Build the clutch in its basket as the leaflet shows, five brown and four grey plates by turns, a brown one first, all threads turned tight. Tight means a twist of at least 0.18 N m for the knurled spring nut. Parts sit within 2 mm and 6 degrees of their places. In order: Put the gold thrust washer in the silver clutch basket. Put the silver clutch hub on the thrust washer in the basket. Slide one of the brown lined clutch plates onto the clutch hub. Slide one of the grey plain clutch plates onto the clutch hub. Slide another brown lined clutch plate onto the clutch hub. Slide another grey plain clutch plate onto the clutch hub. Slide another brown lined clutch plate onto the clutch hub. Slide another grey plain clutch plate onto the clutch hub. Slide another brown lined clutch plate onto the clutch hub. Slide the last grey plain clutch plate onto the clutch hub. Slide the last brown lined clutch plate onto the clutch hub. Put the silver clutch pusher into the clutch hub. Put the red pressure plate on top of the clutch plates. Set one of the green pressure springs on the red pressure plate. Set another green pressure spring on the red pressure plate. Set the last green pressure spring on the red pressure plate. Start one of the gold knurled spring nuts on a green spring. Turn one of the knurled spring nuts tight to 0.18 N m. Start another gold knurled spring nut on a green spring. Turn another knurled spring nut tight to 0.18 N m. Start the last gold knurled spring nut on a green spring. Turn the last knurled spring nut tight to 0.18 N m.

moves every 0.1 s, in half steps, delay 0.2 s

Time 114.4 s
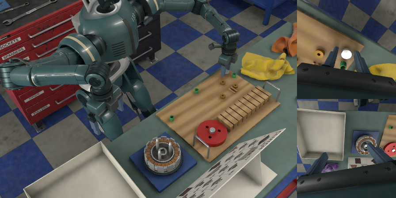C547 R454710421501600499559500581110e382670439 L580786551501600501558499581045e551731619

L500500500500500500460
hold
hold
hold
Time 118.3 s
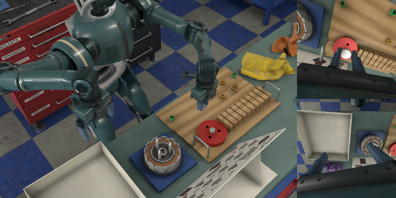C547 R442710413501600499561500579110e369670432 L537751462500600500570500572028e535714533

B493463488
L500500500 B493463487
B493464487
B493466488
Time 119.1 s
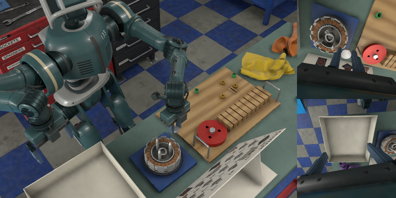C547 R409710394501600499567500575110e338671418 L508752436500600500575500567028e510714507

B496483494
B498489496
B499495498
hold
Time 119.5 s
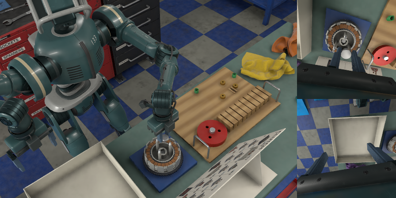C547 R399711388501600499568500573110e329671415 L498752428500600500576500565028e504714500

hold
hold
hold
L500512500
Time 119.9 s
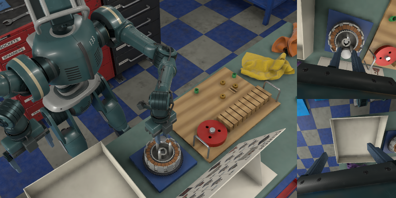C547 R398710388501600499568500573110e329670414 L498751428500600500576500565028e503714500

L498524501
L498530501
L498530501
L500530500
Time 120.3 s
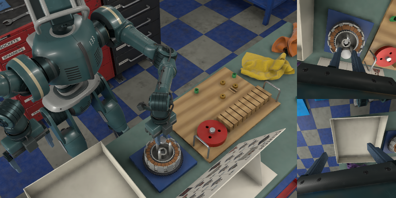C547 R398710388501600499568500573110e329670414 L498756428500600500576500565028e504716500

L500530500
L500538500
L500546500
L500548500
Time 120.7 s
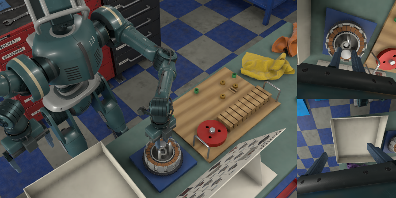C547 R398710388501600499568500573110e329670414 L497762428500600500576500565028e503720501

L500544500
L500526500
hold
hold
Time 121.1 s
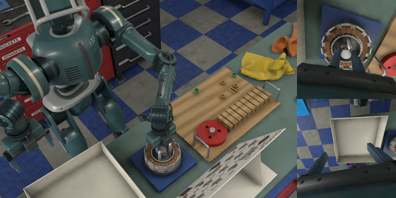C547 R398710388501600499568500573110e329670414 L497771428500600500576500565028e503724502

L500502500500500500510
L500502500500500500509
hold
hold
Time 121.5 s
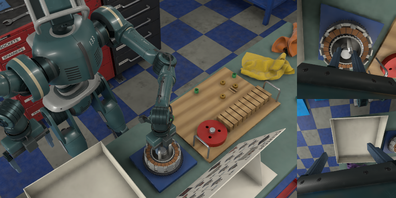C547 R398710388501600499568500573110e329670414 L497772428500600500576500565037e503724502

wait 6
L501466502
L502430501
L507404502e507448496
L517406510500502500503e511448501
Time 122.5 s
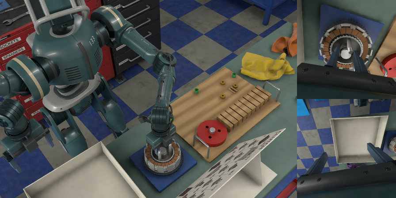C547 R398710388501600499568500573110e329670414 L498767428500600500576500565037e503721501

L547440527e524464520
L576482542500504500500
L590516548
L590532550500504500500
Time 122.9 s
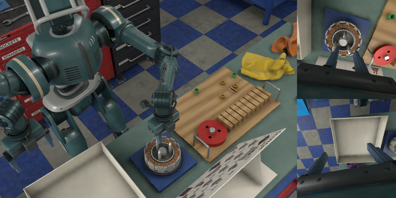C547 R398711388501600499568500573110e329671414 L504751432501600500577500564040e508714506

L588538550
L588540550500502500500
L590540550500502500500
L590540548502504499500
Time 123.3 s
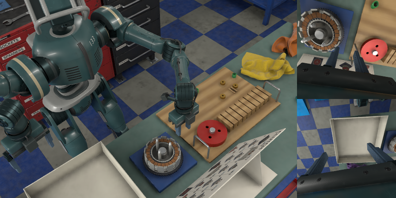C547 R398710388501600499568500573110e329671414 L524758443500600500578500562040e515718516

L590538548
L585540547500504500500
L569546539
L547546527e504508514
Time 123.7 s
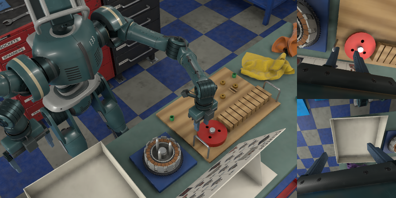C547 R398710388501600499568500573110e329671414 L543766453500600501580499560040e518720523

L522530513
hold
L500500500
hold
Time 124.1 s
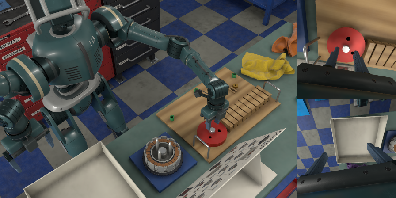C547 R398710388501600499568500573110e329671414 L551774458500600501581500559040e518721525

L500502500
L499518498
L499534498
L499540498
L500536500
